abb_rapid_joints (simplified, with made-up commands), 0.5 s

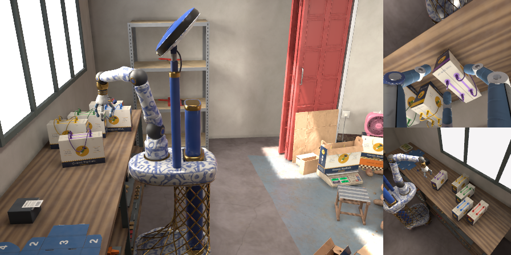R joints -56 14 -96 106 16 72 -75, 391 -176 325, 7 -3 -100, 85 52 4, 70, tips 0 -43 145, 38 22 146, -37 22 146. Torso joints 573. Base. Camera -44 1896 1039, -5 -93 -36, -100 6 -1
MoveAbsJ [-56.0,14.1,-95.6,105.9,16.1,72.2,-75.2], v10, fine, tool0;
g_MoveTo 70.2;
Set_thumb [0.0,-42.6,145.2];
Set_index [37.7,21.9,145.5];
Set_middle [-37.2,21.7,145.7];
Set_torso [572.7];
Set_base [0.0,0.0,0.0];

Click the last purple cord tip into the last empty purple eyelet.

MoveAbsJ [-60.1,14.3,-100.1,106.6,15.0,77.2,-75.2], v60, fine, tool0;
g_MoveTo 69.8;
Set_thumb [0.0,-42.8,145.2];
Set_index [37.7,22.4,145.4];
Set_middle [-37.9,21.7,146.1];
